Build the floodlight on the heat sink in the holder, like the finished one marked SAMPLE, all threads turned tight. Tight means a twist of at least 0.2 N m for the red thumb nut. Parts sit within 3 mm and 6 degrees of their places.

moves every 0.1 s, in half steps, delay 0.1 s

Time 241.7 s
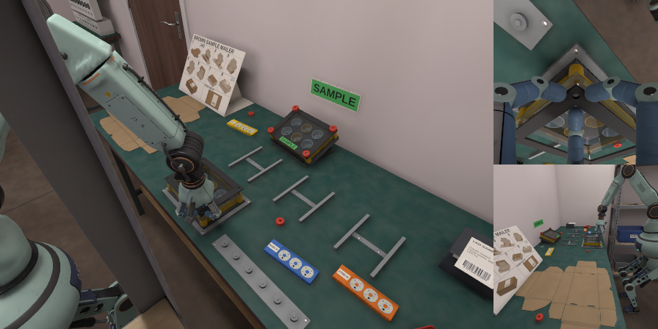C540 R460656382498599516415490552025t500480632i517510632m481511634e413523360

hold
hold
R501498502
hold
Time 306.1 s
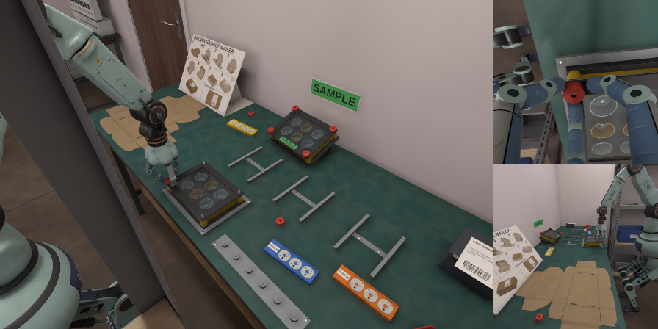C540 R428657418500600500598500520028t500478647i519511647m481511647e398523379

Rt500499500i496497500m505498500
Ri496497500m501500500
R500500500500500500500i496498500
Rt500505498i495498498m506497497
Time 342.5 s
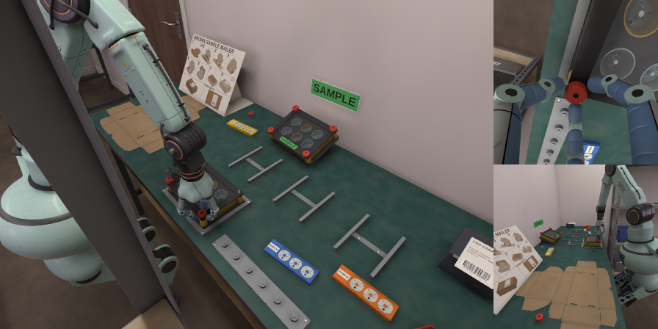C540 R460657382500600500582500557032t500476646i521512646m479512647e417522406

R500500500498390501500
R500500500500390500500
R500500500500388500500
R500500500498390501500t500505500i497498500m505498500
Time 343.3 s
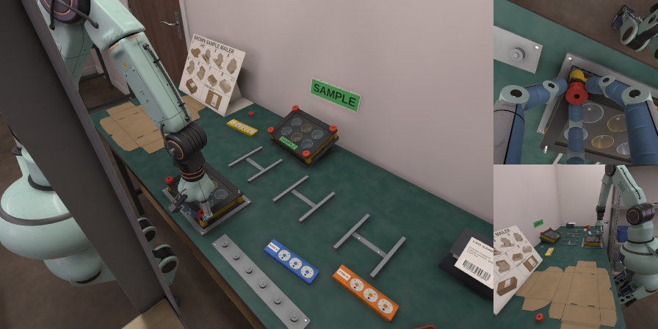C540 R460657382500600500437500577025t500480646i518511646m482510647e417523406

Ri496498500
Rt500504498i495497498m507496497
R498502501500508500500t500507496i490494495m513493494
R498502501500546500500t500508495i489493494m514492493
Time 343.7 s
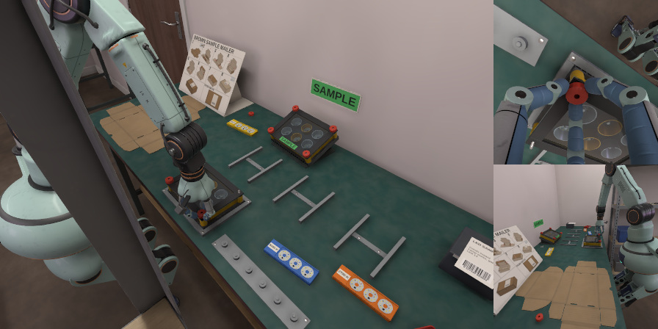C540 R460657382500600500430500571021t500483647i517510647m483509647e417523406

R500500500500588500500
R499500498500606500500t500509496i489495494
R499500498500610500500t500510495i487494493m514492492
R500500500502610499500t500511495i485493492m515490491
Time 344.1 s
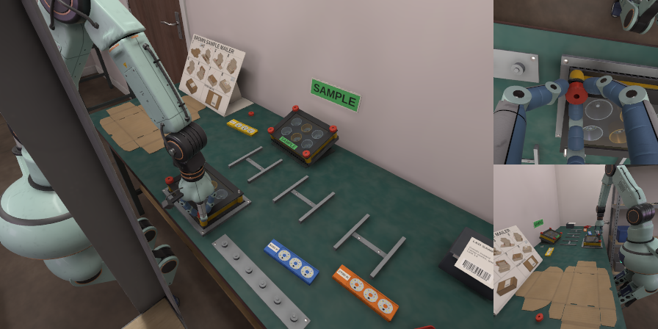C540 R460657382500600500487500599020t500483646i517509646m484509647e417523406

R500500500502610499500t500512495m516490491
R500500500500610500500i484493492
R500500500500610500500
R500500500500610500500
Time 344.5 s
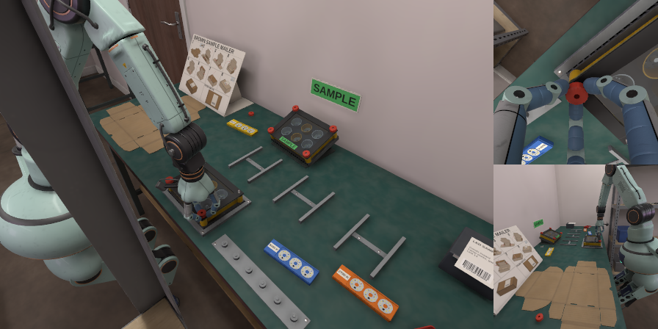C540 R459657382500600500556500583020t500483646i517509646m485509646e417523406

R502500499502610499500
R502500499502612499500
R502500499500612500500
R502500499500610500500
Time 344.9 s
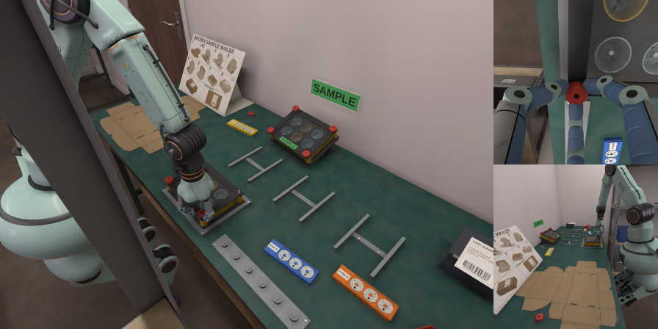C540 R459657382500600500600500503019t500483646i517509646m485509646e417523406

R502500499502610499500t500512494i484494492m514490492
R502500499501610497500
R502500499500610500500
R502500499500610500500
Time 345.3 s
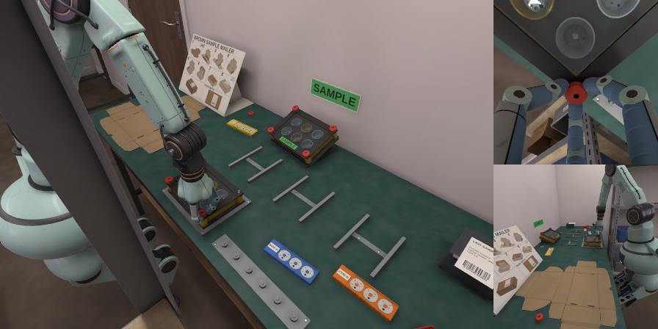C540 R459657382500600500576500435020t500483646i517509646m485508646e417523406

R502500499500608500500
R501500497499610498500
R501500497499610498500
R501500497500610500500
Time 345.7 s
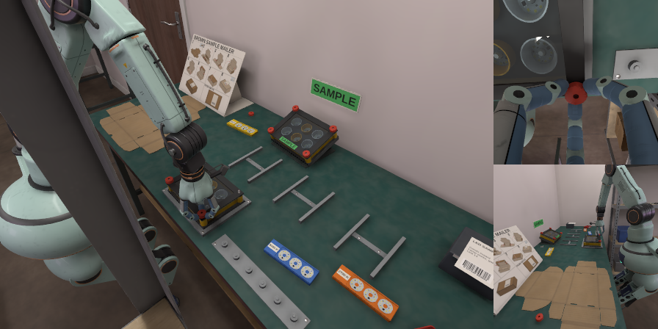C540 R459657382500600500503500400020t500482646i516509646m484508646e417523406

R501500497502612499500
R501500497500612500500
R501500497500610500500
R499500498499610498500
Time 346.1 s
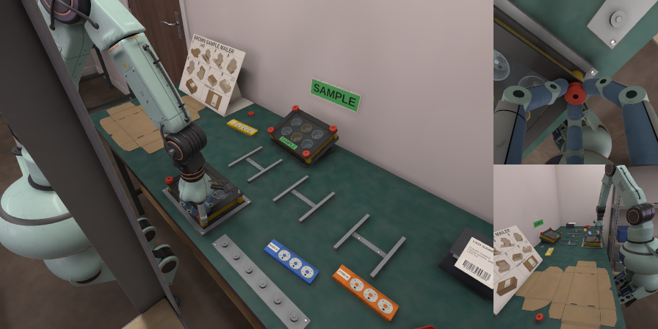C540 R459657382500600500428500431020t500482646i515509646m484508646e417523406

R499500498499610498500t500510496i490495495m512494494
R499500498500610500500t500503498i496498498m504498498
R499500498500596500500t500499500i501500500m499500500
R500502500500518500500t500497500i503502500m497501500
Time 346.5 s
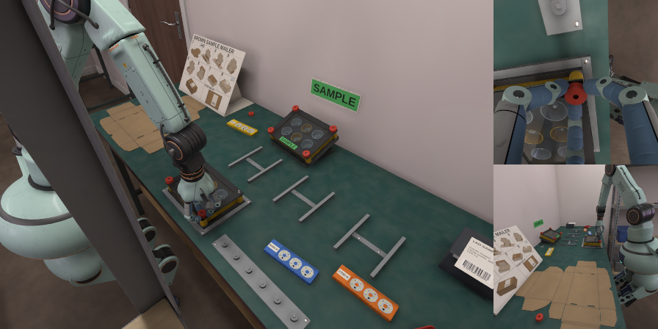C540 R460657382500600500401500516021t500482646i516509646m483509647e417523406

R500502500500434500500t500495500i504503500m496502500
R500500500500398500500
R500500500498390501500i502501500
R500500500498390501500i500499500
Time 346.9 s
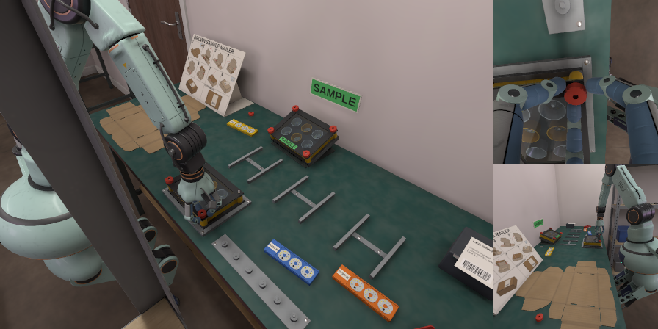C540 R460657382500600500402500481029t500478646i519512646m480509646e417523405

R500500500500390500500i500499500m498501500
R499502498500390500500m499501500
R499502498500392500500t500499500i501501500
R500500500500390500500m500501500
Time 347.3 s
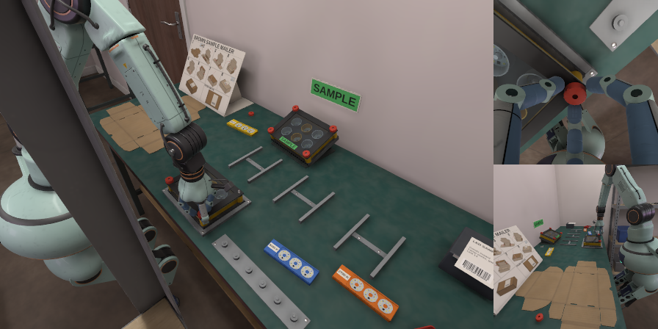C540 R459657382500600500449500414031t500477646i520511646m478511646e417523406

R500500500500390500500
R500500500498390501500
R500500500498390501500i501500501
R500500500500390500500
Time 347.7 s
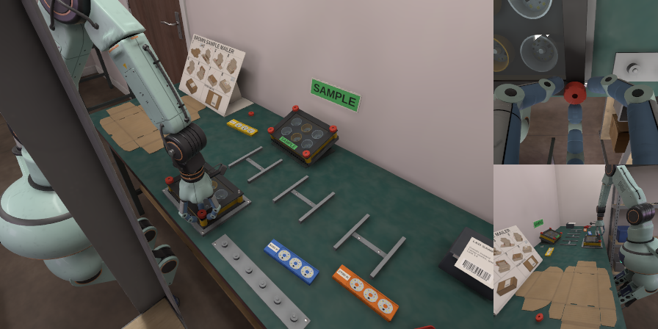C540 R459657382500600500529500404032t500476646i520512646m478512647e417523406

R500500500500390500500
R500500500500390500500
R500500500498390501500
R502500499498390501500
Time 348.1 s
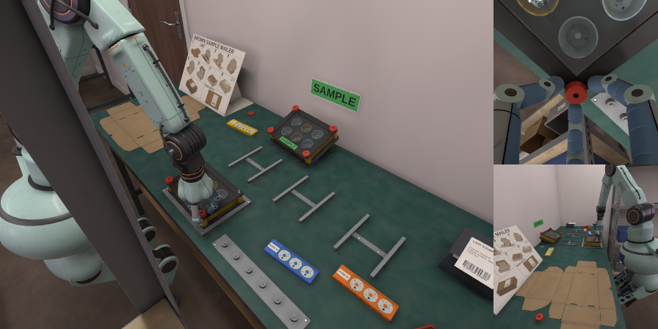C540 R459657382500600500591500458033t500476646i521512647m478512647e417523405

R500500500500390500500
R500502500500390500500
R500500500498390501500
R500500500498390501500
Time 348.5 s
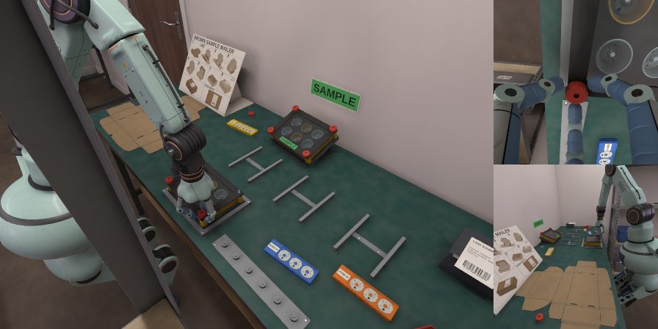C540 R460657382500600500592499539033t500476646i521512647m478512647e417523405

R500500500498390501500
R498502501498390501500
R496502500499390503500i501495499
R495500498499390503500i504491500
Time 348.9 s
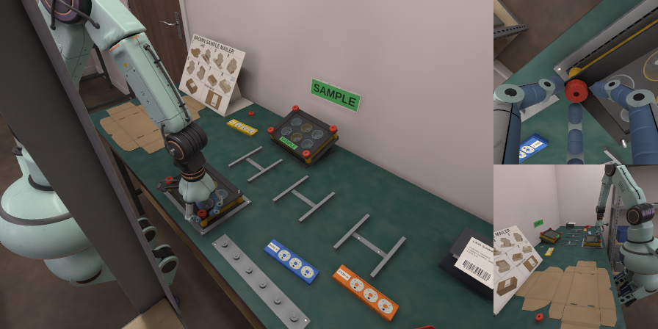C540 R460657382501600500533500594034t500476646i516521646m478512647e417523406

R497500497500388500500t500504500i500490500m504499500
R500500500500390500500i498495500
R500500500498398501500t500504500m504498500
R500500500498436501500t500504500m504498500
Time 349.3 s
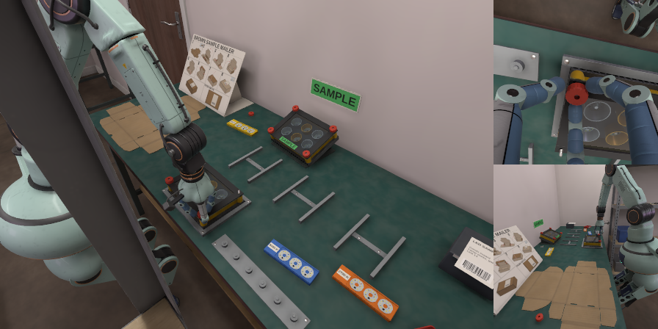C540 R460657382500600500452500588027t500478646i518510646m481511646e417523405

R500500500500478500500t500504500i501501500m504498500
Rt500504500m500501500
Rt500500501i499500500m501500500
Rt500504498i493496497m507496496
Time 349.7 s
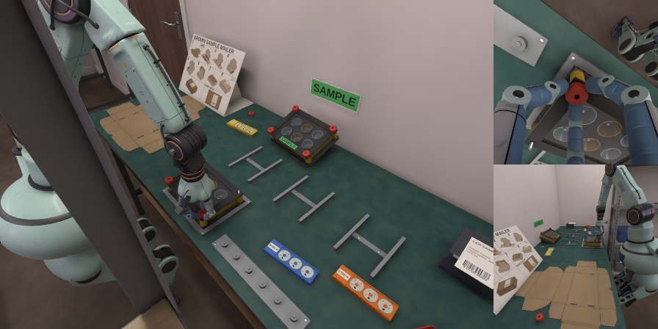C540 R460657382500600500429500570024t500482647i519511646m482510647e417523406

Rt500508495i487492494m514492493
Rt500512493i484490491m518490490
R500500500500518500500t500508496i489494495m513493494
R500500500500560500500t500507497i490495496m512494495
R500500500500596500500
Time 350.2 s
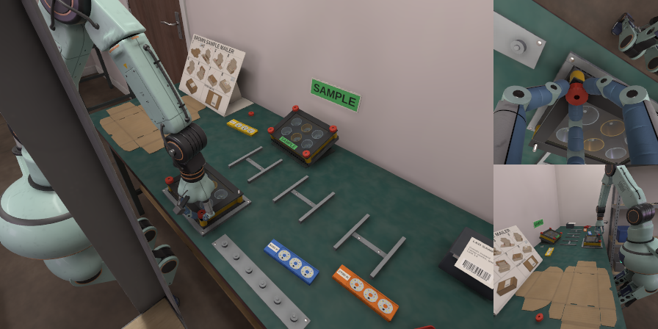C540 R460657382500600500438500578020t500483645i517509646m484509646e417523406

R500500500500608500500t500508496i488495494m512492493
R500500500502610499500t500510496i485494493m514491493
R500500500502612499500t500511495i484493492m515490492
R500500500500610500500
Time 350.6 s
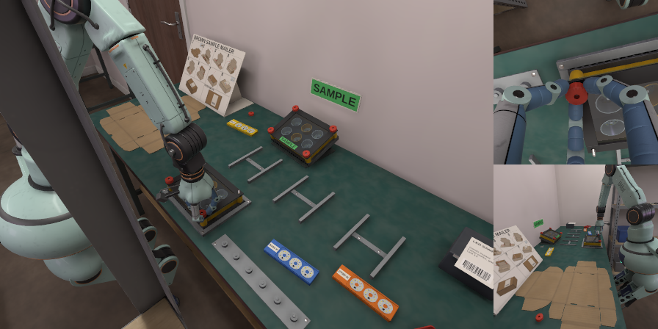C540 R459657382500600500524500597020t500483646i517509646m484509646e417523405

R500500500500610500500
R500500500500610500500i484494492m514490492
R502500499500610500500
R502500499502610499500
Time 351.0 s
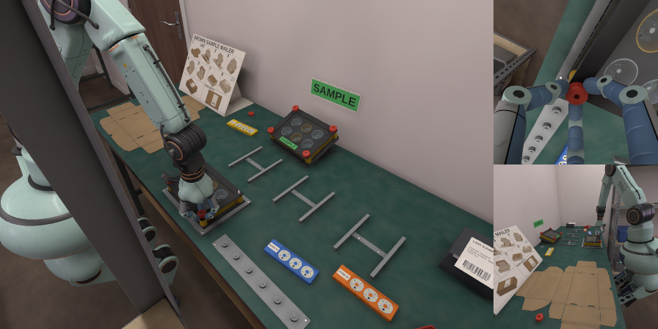C540 R459657382500600500583500556020t500483646i517509646m484508646e417523406

R502500499502610499500
R502500499500610500500
R502500499500612500500
R502500499499610498500
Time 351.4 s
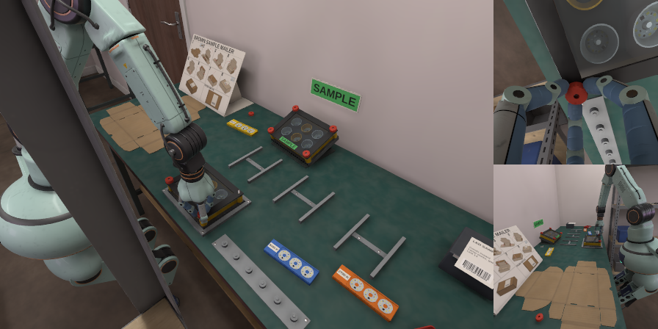C540 R459657382499600500597501476020t500483646i517509646m484508646e417523406

R502500499499610498500
R504500499502610499500
R504500499502612499500
R501500497499610498500
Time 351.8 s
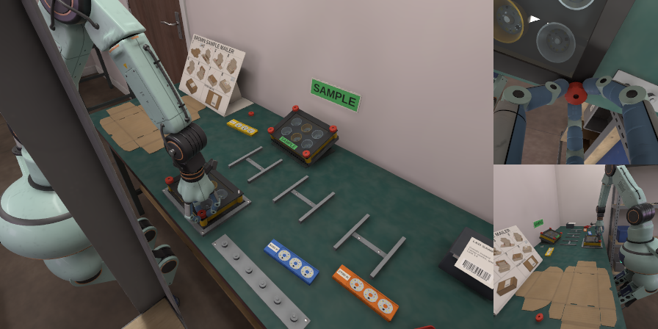C540 R459657382499600501547501412020t500482646i516508646m484507646e417523406

R501500497499610498500
R501500497500612500500
R501500497500610500500
R501500497500610500500
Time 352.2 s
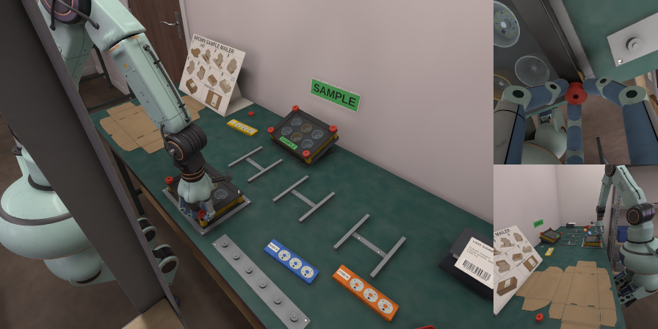C540 R459657382499600500466500406020t500482646i516509646m484507646e417523406

R501500497499610498500
R501500497499610498500
R501500497500610500500
R501500497500612500500t500508496i491497496m509494495
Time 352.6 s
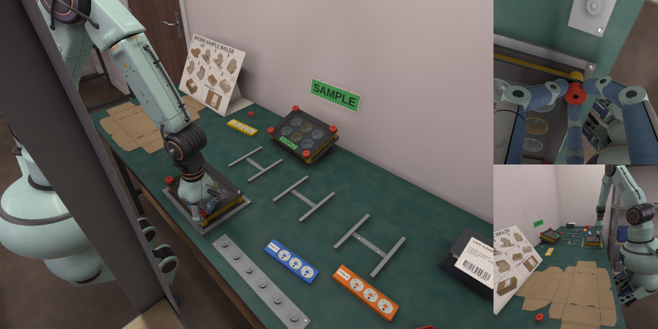C540 R459657382500600500408500462020t500482646i516509646m484508646e417523406

R499500498500610500500t500501499i498499499m502499499
R500500500499576498500t500498500i502501500m499500500
R500500500499490498500t500496500i503502500m497501500
R500500500500420500500t500496500i503502500m496501500
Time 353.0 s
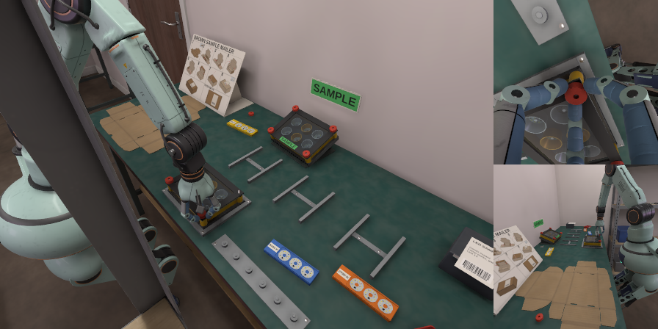C540 R460657382500600500403500522023t500481646i517509646m482509646e417523406

R499500498498392501500
R499500498498388501500t500498500m498502500
R500500500500390500500
R500500500500390500500t500499500
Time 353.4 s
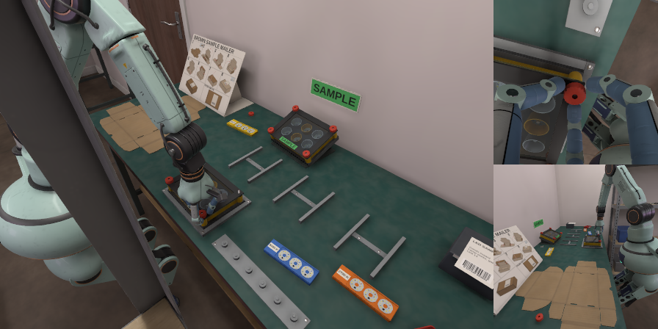C540 R459657382500600500416500446030t500477646i520511646m479510646e417523406

R500500500500390500500i501501500m500501500
R500500500500390500500t500499500m500501500
R500500500500392500500
R500500500498390501500m500501500
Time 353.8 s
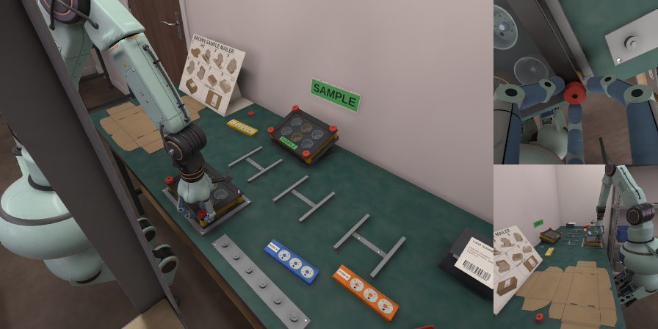C540 R459657382500600500483500401031t500476646i520512646m479511646e417523405

R500500500498388501500
R500500500500390500500
R500500500500390500500
R500500500500388500500
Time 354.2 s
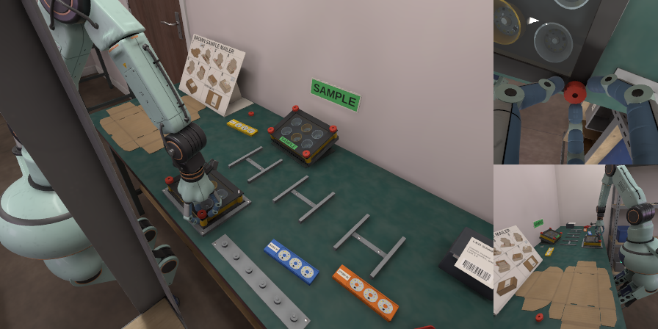C540 R459657382500600500562500422032t500476646i521512646m479512646e417523406

R500500500498390501500
R502500499498390501500
R500500500500390500500
R500500500500390500500
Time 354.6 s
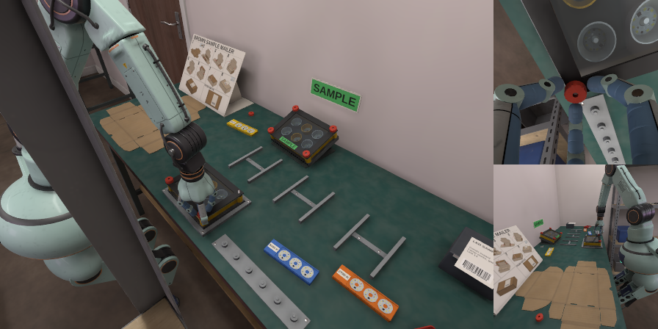C540 R460657382500600500600500494032t500476646i521512646m479512646e417523406

R500500500498392501500
R500500500498390501500
R500500500500390500500
R500500500500390500500
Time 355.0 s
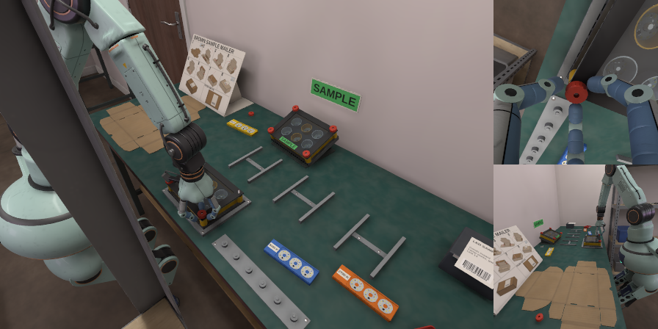C540 R460657382500600500572500570032t500476646i521512646m479512646e417523406

R500500500498390501500
R500500500498390501500
R500500500498390501500
R500502500500390500500t500504500i497498500m504498500
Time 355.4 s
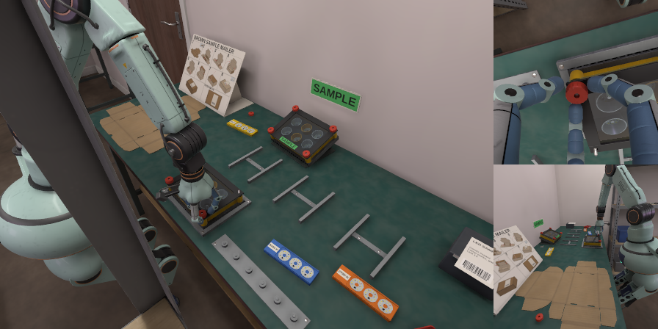C540 R460657382500600500495500600032t500476646i521512646m479512646e417523405

R500502500500390500500
R500502500498408501500i497498501
R500500500498452501500t500504501i497498501m503498501
R498500501500486500500i496498500m499501500
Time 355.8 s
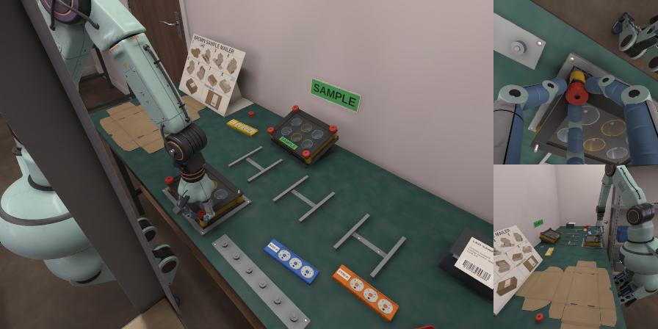C540 R460657382500600500431500572025t500480646i518510647m482509646e417523406

Rt500504500i499500499m499502500
Rt500501499i498499499m502501499
R500502500t500505497i493496497m508497497
Rt500508496i489494495m511494495
Rt500509496i488493494m511493495
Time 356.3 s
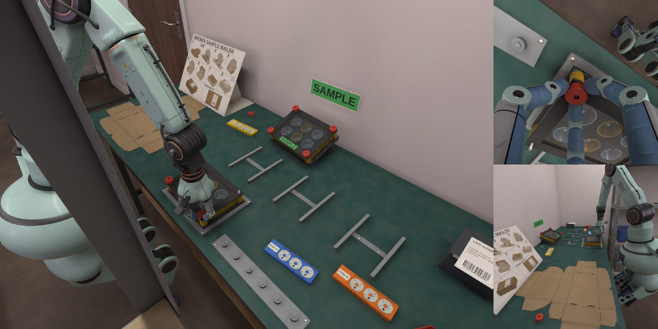C540 R460657382500600500429500571021t500483646i516509646m483510646e417523405

Rt500514493i482490490m517489491
Rt500520490i476486485m524486486
R500500500500526500500i475486484m525485485
R500500500500566500500t500521489i475485483m525485484
R500500500500590500500i474485482
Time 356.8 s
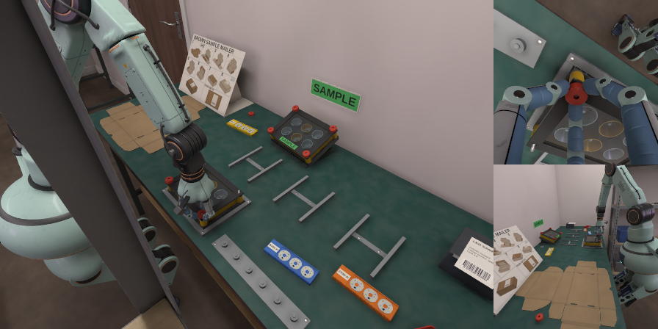C540 R459657382500600500435500576019t500484646i516509646m484509646e417523406

R500500500500598500500t500521488i473486482m525484483
R500500500502600499500t500522488i470488481m525483482
R500500500502600499500t500523486i467491479m527481480
R501500502500598500500t500525485i465492478m529479477
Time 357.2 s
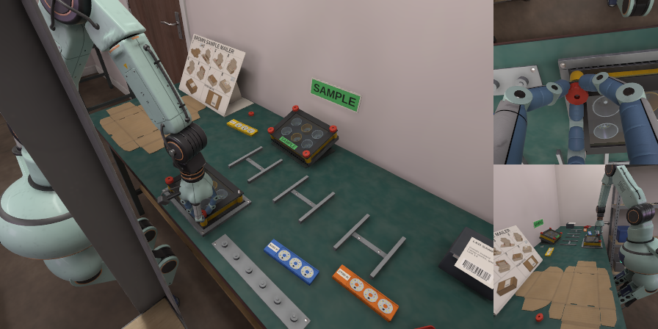C540 R459657382500600500500500600018t500484646i518502645m485510646e417523405

R503500501500600500500i464493477m530479476
R503500501500600500500m530478476
R503500501500598500500i464494477
R504500500499600498500
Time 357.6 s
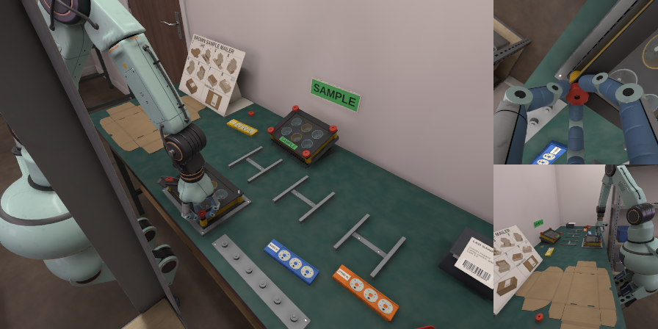C540 R459657382499600500568500573018t500485645i517503645m484509646e417523405

R504500500499598498500
R506500498501600497500
R505500496502600499500
R505500496500600500500
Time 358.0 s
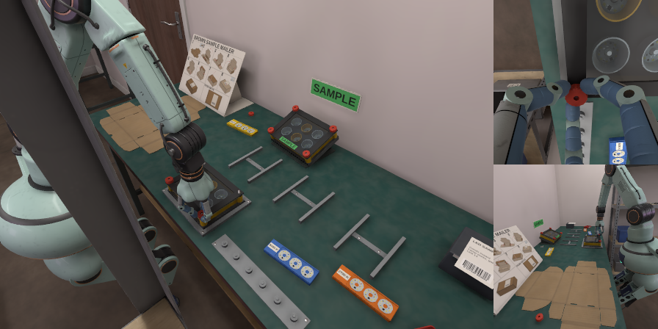C540 R459658383500600500600500507018t500485645i515506645m481506646e417523406

R505500496500598500500i466491478m534483475
R504500494499598498500
R502500495499600498500
R502500495501588497500
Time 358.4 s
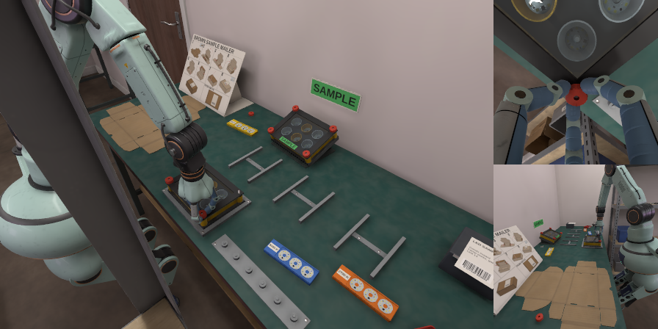C540 R459657383499600500578500438018t500485645i515506645m482506646e417523406

R502500493502570499500
R500500494500558500500
R500500494500554500500m535483474
R500500494499554498500
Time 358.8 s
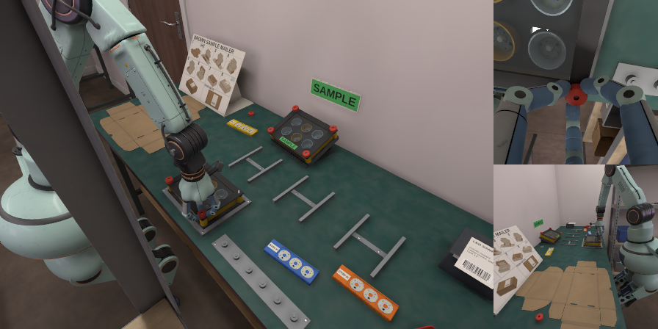C540 R460657383500600500527500404018t500485645i515506645m482506646e417523406

R498500494499554498500
R498500494500556500500
R498500494500556500500
R498500494500554500500
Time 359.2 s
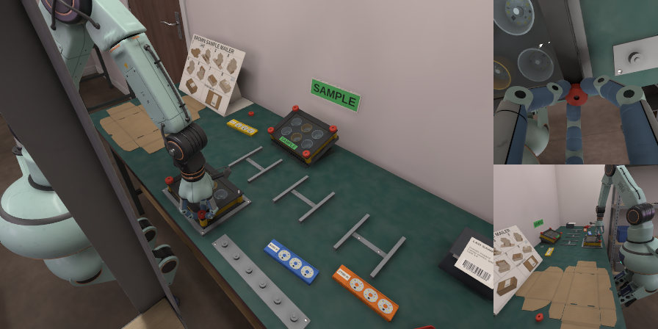C540 R460657383500600500491500400018t500485645i515506646m482507646e417523406

R498500494500554500500t500523486i465493478
R499500496500556500500
R499500496500556500500i464496478m532479473
R498500494499546498500i463497478m531476473
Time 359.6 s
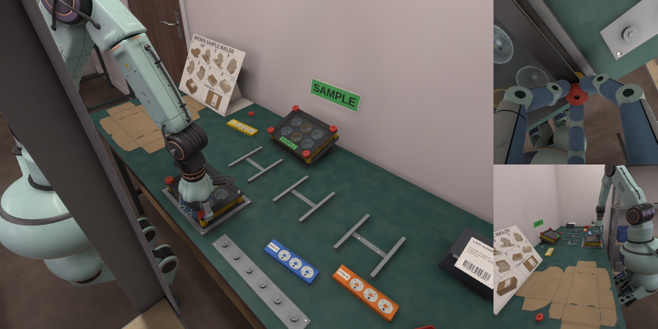C540 R460657383499600500452500412018t500485645i517503646m485512646e417523406

R498500494499530498500i462499478m529473473
R499500496499522498500
R499500498500492500500t501523486i462500478m527470472
hold
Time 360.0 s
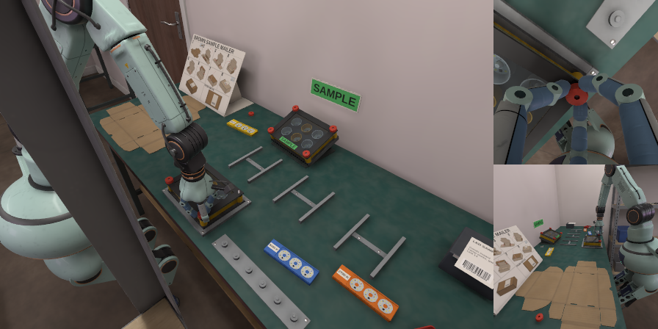C540 R460657382500600500431500427019t500485645i517503645m487515646e417523406

Rt501523486i462501478m527468472
hold
hold
Rt501523486i463500478m527467471
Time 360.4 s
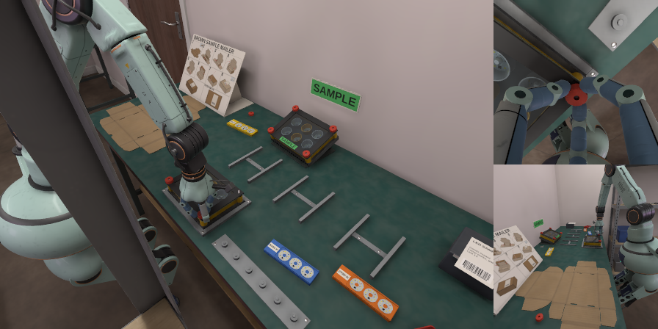C540 R460657382499600500437499422019t500485645i516505646m485514646e418523406

R498500501502488499500t500513494i483493492m517482488
R500500500500468500500t500501500i515487505m499501501
R503500497500466500500t500498500i527494511m498508502
R505500496499480498500t500496500i529497511m495512503
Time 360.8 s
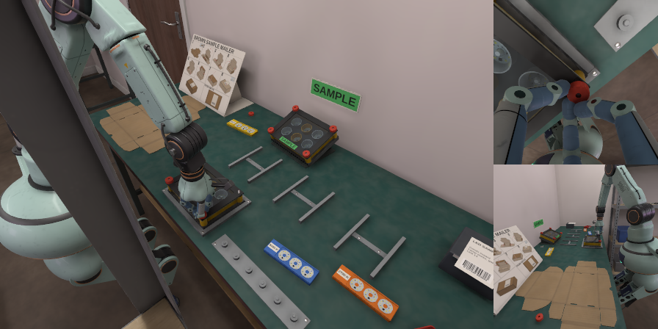C540 R459657383499600500446500416016t500484646i489512635m485501644e417523406

R509492495t500492500i534500511m493510501
R512472498t500491500i536507511m496506500
R515462516t500491500i537506509m497503500
R512464549504500499500t500496500i517501502m498500500
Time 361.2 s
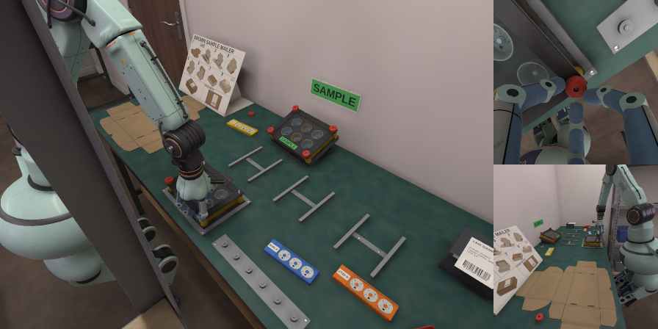C540 R459654382500600500453500412031t500476646i515514645m479514647e415521406

R514476578i501498500m498500500
R521492595506500498500i494497499m498500500
R523502602506502498500i493498499
R521506601505502496500m499500500
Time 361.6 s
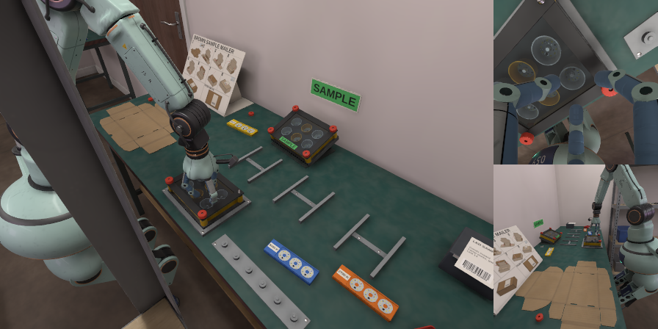C540 R464649400501600503453503412042t500472646i527515647m476514647e412519416

R521506601507502495500
R521506603507502497500
R522506605507502497500
R523506602507502495500
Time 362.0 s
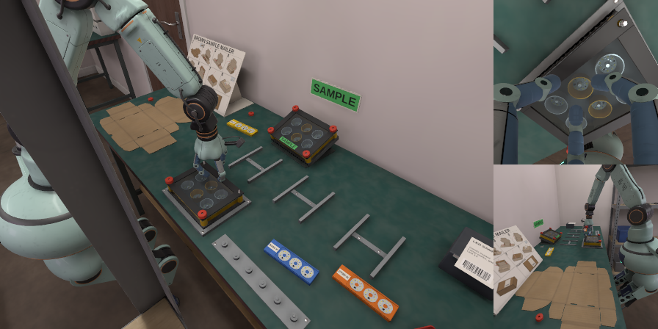C540 R468650420503600505452506413041t500472646i525514646m476514647e412520422

R521506603507502495500
R521506603507502497500
R523506602507502497500
R523506602507502495500
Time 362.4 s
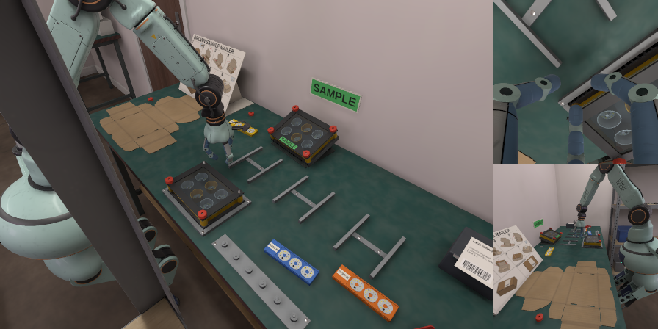C540 R473652443506599509450511414041t500472646i525514646m476514647e414523430

R521506603
R521504601506500498500
R521506603507502497500
R521506603507502495500
